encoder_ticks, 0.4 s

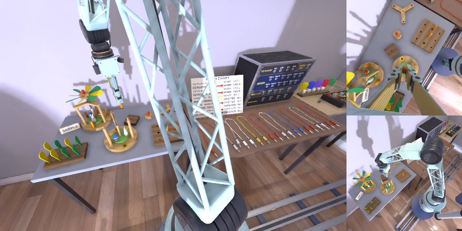R joints 14 22 108 -3 50 94, 686 -175 298, 1 -4 -100, -96 27 -2, 12. Torso joints 42. Base. Camera 33 144 722, 48 -60 -64, -78 -62 0
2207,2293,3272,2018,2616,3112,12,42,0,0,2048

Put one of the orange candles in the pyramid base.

2135,2366,3222,2040,2592,3288,7,42,0,0,2048
